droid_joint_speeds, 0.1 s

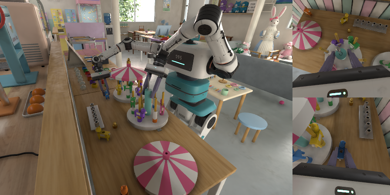R joints 102 68 -123 76 -41 70 95, 474 -360 35, 3 60 -80, 97 -20 -11, 24. L joints 135 1 -109 121 -83 73 127, 370 5 158, 49 12 -86, 24 -97 0, 53. Torso joints 298. Base. Camera 826 596 549, -53 -70 -48, -81 59 2

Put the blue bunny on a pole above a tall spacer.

[0.07, 0.03, 0.01, 0.04, -0.03, 0.05, 0.06, 1.00, 0.03, 0.03, 0.04, 0.00, 0.04, 0.03, -0.04, 0.59, 0.000, 0.000, 0.000, 0.00]
